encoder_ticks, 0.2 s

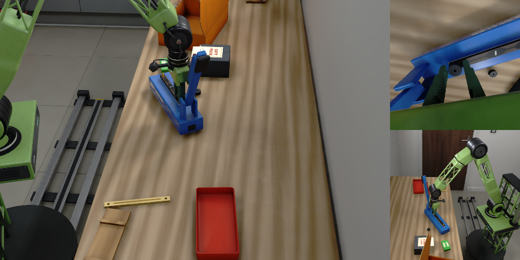R joints 4 25 121 0 35 169, 687 -45 75, 0 0 -100, -13 99 0, 34. Torso joints 541. Base. Camera 502 -1469 1088, 13 77 -62, 98 -17 -2
2094,2328,3421,2046,2444,3970,34,541,0,0,2048

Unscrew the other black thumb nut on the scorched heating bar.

2094,2328,3421,2046,2444,3969,16,541,0,0,2048
